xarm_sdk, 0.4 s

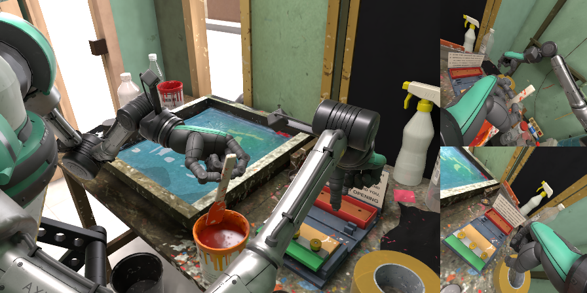R 599 -164 196, -1 1 -100, 78 62 0, 18, tips 15 23 124, 15 70 126, 6 43 74, -10 40 66, -22 39 59. L 399 -138 265, 2 -91 -41, -100 -5 6, 4, tips 18 -33 107, 18 -60 108, 7 -45 62, -10 -43 56, -22 -42 51. Base. Camera 277 -567 597, 22 83 -51, 95 -30 -7
right.set_servo_cartesian([599.1, -164.4, 196.2, 180.0, -0.6, 128.4])
right.set_gripper_position(162)
right.move_thumb(15.2, 23.3, 124.3)
right.move_index(15.3, 70.1, 125.7)
right.move_middle(6.1, 43.1, 73.6)
right.move_ring(-9.8, 40.3, 65.9)
right.move_little(-21.5, 38.9, 59.4)
left.set_servo_cartesian([398.8, -137.5, 264.8, 171.0, -65.8, -79.0])
left.set_gripper_position(38)
left.move_thumb(18.3, -33.2, 106.9)
left.move_index(18.0, -59.6, 108.2)
left.move_middle(6.7, -45.2, 62.4)
left.move_ring(-10.1, -43.3, 55.8)
left.move_little(-21.7, -41.7, 51.0)
base.move(0.0, 0.0, 0.0)

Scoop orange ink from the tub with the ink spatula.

right.move_thumb(15.0, 23.4, 124.3)
right.move_index(15.2, 69.8, 125.7)
right.move_middle(5.8, 43.4, 74.0)
right.move_ring(-9.9, 40.2, 65.8)
right.move_little(-21.0, 38.9, 59.1)
left.set_servo_cartesian([399.3, -118.4, 233.3, 185.1, -70.7, -96.3])
left.set_gripper_position(0)
left.move_thumb(18.7, -45.2, 100.8)
left.move_index(20.0, -47.6, 101.2)
left.move_middle(6.7, -44.4, 63.0)
left.move_ring(-10.2, -43.5, 55.5)
left.move_little(-21.9, -41.6, 51.4)
base.move(-0.1, 0.1, 0.0)
